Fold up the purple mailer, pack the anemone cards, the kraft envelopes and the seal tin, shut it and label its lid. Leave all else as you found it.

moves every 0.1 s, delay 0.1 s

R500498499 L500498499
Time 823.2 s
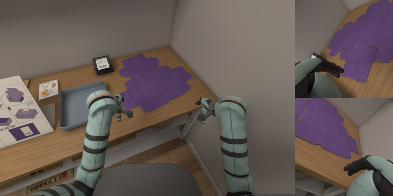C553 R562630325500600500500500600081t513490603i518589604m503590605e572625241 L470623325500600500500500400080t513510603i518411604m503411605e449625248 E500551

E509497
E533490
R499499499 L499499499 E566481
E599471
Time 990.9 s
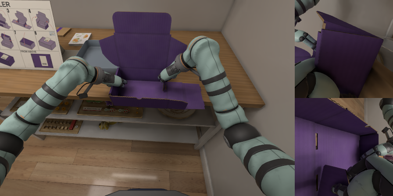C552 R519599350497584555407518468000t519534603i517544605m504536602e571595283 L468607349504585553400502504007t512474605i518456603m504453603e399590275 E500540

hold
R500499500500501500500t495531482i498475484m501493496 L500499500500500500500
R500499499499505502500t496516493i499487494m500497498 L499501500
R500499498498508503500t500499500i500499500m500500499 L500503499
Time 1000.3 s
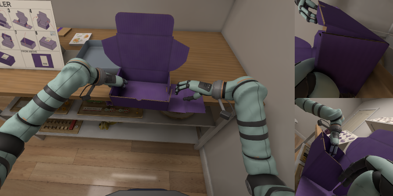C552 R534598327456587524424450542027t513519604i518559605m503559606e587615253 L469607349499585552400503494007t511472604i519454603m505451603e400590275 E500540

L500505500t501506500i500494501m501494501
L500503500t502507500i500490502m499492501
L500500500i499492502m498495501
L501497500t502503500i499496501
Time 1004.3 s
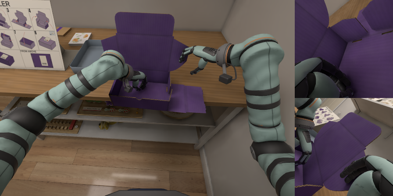C552 R538576345471591530438458566052t513507605i518572606m503572606e590598273 L492608345501600500428500430002t514464600i518450603m504448604e415581289 E500540

R501499518m500507500 Li500490503m500494502
R501499506 Li500489503
R501499488m500506499 L499504499t499511503i500489503m500495503
R505501472501500501500e508513483 Lt499510503i500489503m500495503
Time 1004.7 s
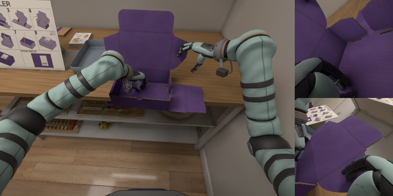C552 R538576350471591530438458566066t512500605i518578606m504578606e589597276 L492608345500600500428500430012t513471603i517448604m504445604e415581290 E500540

R510504463502497503500e511519473 Lt499511502i501488502
R517509459504494505500m500499500e514523462 Lt499511502i501489502
R524513457506492507500m500497501e513527452 Li501490502m500495502
R527519458507491509500e507529445 Lt500510501
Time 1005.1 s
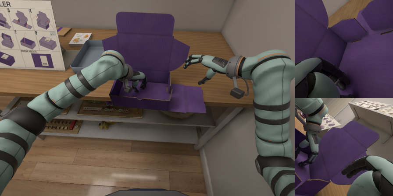C552 R544579334464587534437451560067t513500605i518578606m504581605e593604264 L492608345500600500428500430020t513476604i518443605m504444605e415581290 E500540

R526525461507492509500m500498500e499528442
R523530463506493509500e491526442 Lm499495501
R520535465506494508500e485522443
R518539468506497508500e478519445 Lt500504501
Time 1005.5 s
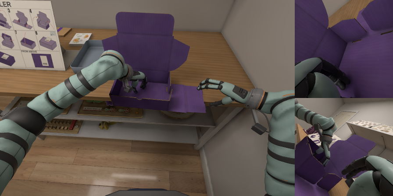C552 R553589319451578538438438548066t513500605i518578606m504578605e593617239 L492608345501600500428501430025t513481605i518443606m504443606e415581290 E500540

R516541469506499509500e471515448 Lt500503501
R513544473507501510500 Lt500502501i500492501
R508548479507503510500e472505458
R504549489506503509500e489500468 Lt500501500m500498500
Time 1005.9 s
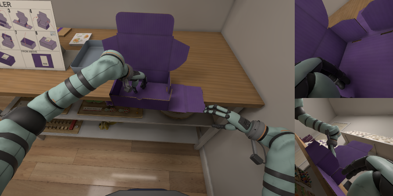C552 R560609305439564546449423539066t513500605i518578606m504578605e580624217 L492608345500600500428500430027t513481605i518442606m503441606e415581290 E500540

R503547501503501505500e503498486 Lt500501500m501499500
R503535513501500502500e507499507 Lt500501500i500495500
R501516525500498501500 Lt500499500m501501500
R499497527
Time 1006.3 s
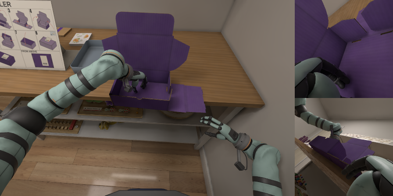C552 R561627308435557550455418535066t513500605i518578606m504578605e578624210 L492608345500600500428500431028t512481605i518441606m504441606e415581291 E500540

R498482520500499499500 Lt500498500i500497501
R498471512500498498500 Lt500497500m500501501
R497465507499496498500 Lt500496500i500498501m500502501
R496463507498494497500 Lt500495499i501499500m499502500
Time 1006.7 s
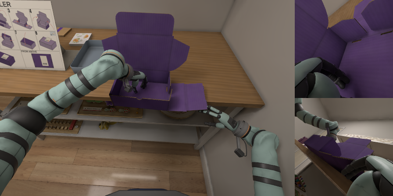C552 R560618315434558547453419534066t513500605i518578606m504578605e583623220 L492608345500600500428500430028t512482605i518440606m504441606e415581290 E500540

R493463511499491495500
R490466515501489494500 Lt501494499i501500500m500503499
R488469519504488493500m500501500e517485541 Lt501493499
R485471521505488491500e512484544 Lt501492499i500501501
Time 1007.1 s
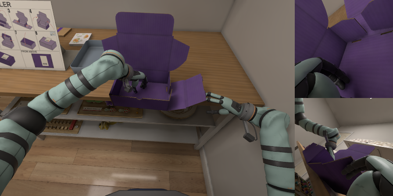C552 R557603321433564538442423526066t513500605i518578606m504578605e594618230 L492608345500600500428500430027t512482605i518440606m503443605e415581290 E500540

R482472521506489490500 Li500502500
R479474520507490490500m499502500 Lt501492499m500499500
R476475519507490489500 Lt500496499i500502500
R473477517507490488500 Lt500498499
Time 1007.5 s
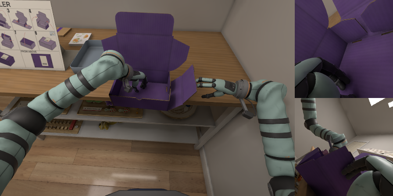C552 R549592329437570533428431508066t513500605i518578606m503578605e598610249 L492608345501600500428501430020t513475604i518442605m504444605e415581290 E500540

R471481515508491488500
R469485512508493490500 Lt500503500i500502500
R469489509506496493500 Lt499504501
R471494507505499496500i500501500m500501500 Li500502500
